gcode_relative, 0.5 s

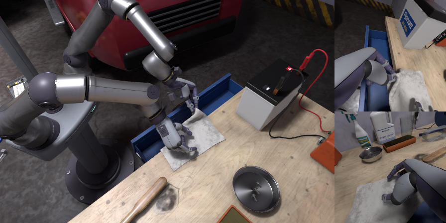R 682 -18 934, 59 38 -72, 44 -89 -11, 26, tips 17 18 137, 25 84 138, 6 37 98, -11 31 88. L 652 134 944, 55 -54 -64, -42 -84 36, 0, tips 16 -40 138, 23 -55 138, 5 -32 81, -11 -28 70. Camera 749 -414 1654, -22 56 -80, 94 35 -2

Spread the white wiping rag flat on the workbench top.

T1 G91 G1 X4.8 Y-1.7 Z-22.0 A0.0 B0.0 C0.0 S26.1
T2 G91 G1 X0.0 Y0.0 Z0.0 A0.0 B0.0 C0.0 S0.4
